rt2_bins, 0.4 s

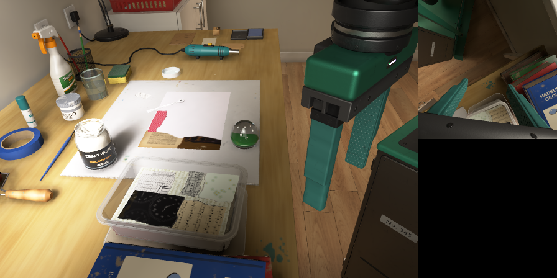R 255 530 210, 0 0 -100, -11 99 0, 86. Camera 110 809 484, 67 -45 -59, -59 -80 -7

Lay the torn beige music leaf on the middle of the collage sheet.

0 187 162 116 128 127 170 203
